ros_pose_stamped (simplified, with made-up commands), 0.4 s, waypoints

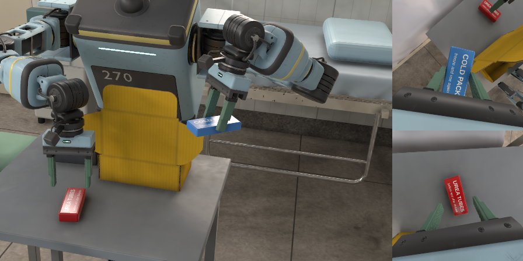R 592 1 72, 13 4 -99, 20 -98 -1, 70. L 495 317 234, 18 -21 -96, -79 -62 -1, 54. Base. Camera 1632 490 762, -88 -17 -44, -21 98 5
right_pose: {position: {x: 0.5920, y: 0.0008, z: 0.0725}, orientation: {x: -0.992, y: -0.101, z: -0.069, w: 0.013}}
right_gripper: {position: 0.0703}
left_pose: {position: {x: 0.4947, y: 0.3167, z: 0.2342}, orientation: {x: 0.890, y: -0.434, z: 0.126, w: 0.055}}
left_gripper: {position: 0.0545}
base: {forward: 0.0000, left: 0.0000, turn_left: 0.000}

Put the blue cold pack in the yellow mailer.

right_pose: {position: {x: 0.5920, y: 0.0007, z: 0.0720}, orientation: {x: -0.992, y: -0.101, z: -0.069, w: 0.013}}
left_pose: {position: {x: 0.4019, y: 0.3044, z: 0.2459}, orientation: {x: 0.943, y: -0.303, z: 0.132, w: 0.036}}
left_gripper: {position: 0.0447}
